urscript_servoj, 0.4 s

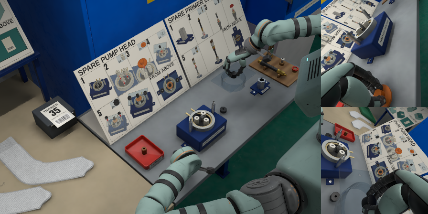R joints 95 84 -77 117 109 -59 34, 496 -197 162, 0 0 -100, 77 64 0, 14, tips 12 25 104, 20 51 105, 5 52 105. L joints 61 79 -65 138 67 -59 60, 396 169 22, 0 1 -100, -77 64 0, 10, tips 13 -28 104, 20 -49 105, 5 -52 105. Torso joints 228. Base. Camera -151 780 1160, 51 -48 -71, -70 -71 -3
servoj([1.6578, 1.4591, -1.3482, 2.0337, 1.9010, -1.0235, 0.5847]) # right
rq_move(210) # right
set_thumb([0.012, 0.025, 0.104]) # right
set_index([0.020, 0.051, 0.105]) # right
set_middle([0.005, 0.052, 0.105]) # right
servoj([1.0621, 1.3874, -1.1404, 2.4117, 1.1763, -1.0382, 1.0556]) # left
rq_move(224) # left
set_thumb([0.013, -0.028, 0.104]) # left
set_index([0.020, -0.049, 0.105]) # left
set_middle([0.005, -0.052, 0.105]) # left
set_torso([0.228])
set_base([0.000, 0.000, 0.0000])

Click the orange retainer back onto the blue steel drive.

servoj([1.6577, 1.4591, -1.3480, 2.0324, 1.9022, -1.0237, 0.5833]) # right
rq_move(255) # right
set_thumb([0.013, 0.041, 0.099]) # right
set_index([0.018, 0.042, 0.102]) # right
set_middle([0.005, 0.045, 0.102]) # right
servoj([1.2358, 1.3032, -1.1180, 2.4024, 1.3419, -1.2251, 1.2205]) # left
rq_move(255) # left
set_thumb([0.014, -0.038, 0.101]) # left
set_index([0.019, -0.044, 0.103]) # left
set_middle([0.005, -0.047, 0.103]) # left
